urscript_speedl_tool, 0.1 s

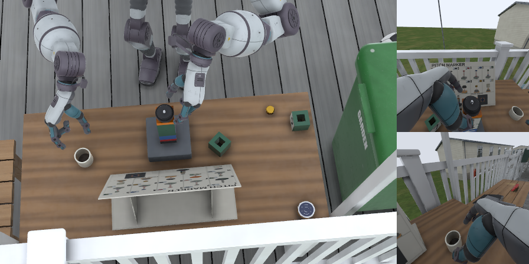R -430 1697 636, 34 80 -48, -82 1 -58, 48, tips 22 11 154, 21 105 154, 9 54 93. L -85 1523 669, -51 85 -13, -26 -1 97, 47, tips 22 -12 153, 22 -104 155, 9 -55 85. Camera 1804, -1 93 36, 100 1 0

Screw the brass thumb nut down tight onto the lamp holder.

speedl(in_tool([0.000, 0.000, 0.000, 0.00, 0.00, 0.00]), a=5) # right
rq_move(151) # right
set_thumb([0.000, 0.000, 0.000]) # right
set_index([0.000, 0.000, 0.000]) # right
set_middle([0.000, 0.000, 0.000]) # right
speedl(in_tool([-0.071, 0.005, -0.162, 0.00, 0.00, 0.00]), a=5) # left
rq_move(148) # left
set_thumb([0.000, 0.000, 0.000]) # left
set_index([0.000, 0.000, 0.000]) # left
set_middle([0.000, -0.003, 0.015]) # left
